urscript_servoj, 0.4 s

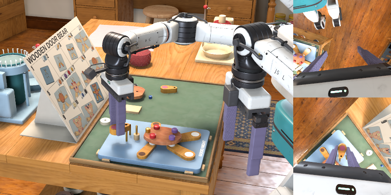R joints 91 32 -84 72 -92 96 26, 566 -213 879, 1 0 -100, 24 -97 1, 35. L joints 115 46 -83 115 117 -104 73, 357 178 1020, 0 0 -100, 0 100 0, 128. Torso joints 274. Camera 750 1000 1601, -19 -87 -45, -98 21 1
servoj([1.5896, 0.5616, -1.4704, 1.2650, -1.5979, 1.6772, 0.4608]) # right
rq_move(186) # right
servoj([2.0065, 0.8015, -1.4566, 2.0055, 2.0388, -1.8169, 1.2819]) # left
rq_move(0) # left
set_torso([0.274])

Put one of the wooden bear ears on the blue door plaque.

servoj([1.5775, 0.5623, -1.4745, 1.2684, -1.6039, 1.6637, 0.4572]) # right
rq_move(206) # right
